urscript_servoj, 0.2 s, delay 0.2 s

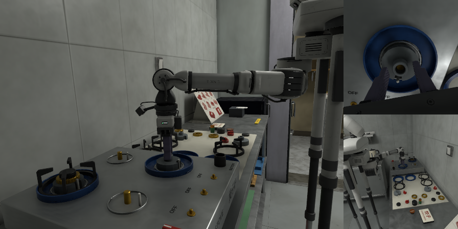R joints -89 92 86 67 89 94 1, 603 526 137, 1 0 -100, 36 -93 0, 45. Torso joints 684. Base. Camera 306 1103 372, 43 -89 -18, -90 -43 -5
servoj([-1.5517, 1.6126, 1.5028, 1.1686, 1.5605, 1.6428, 0.0166])
rq_move(150)
set_torso([0.684])
set_base([0.000, 0.000, 0.0000])

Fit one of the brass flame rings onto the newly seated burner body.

servoj([-1.5445, 1.6859, 1.4505, 1.3056, 1.4940, 1.7088, -0.2146])
rq_move(83)
